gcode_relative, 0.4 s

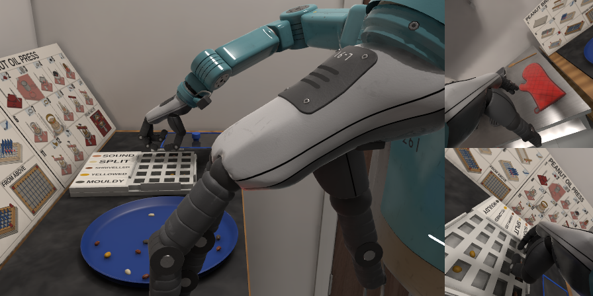R 472 -456 56, 5 -2 -100, 94 -33 6, 4, tips 18 33 107, 18 61 108, 6 43 74. L 446 244 237, 0 0 -100, -100 0 0, 96, tips 15 12 123, 21 -106 124, 4 -106 125. Base. Camera 517 422 391, -20 -92 -35, -98 21 0

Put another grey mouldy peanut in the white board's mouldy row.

T1 G91 G1 X-7.4 Y108.2 Z6.5 A0.2 B0.2 C24.0 S4.1
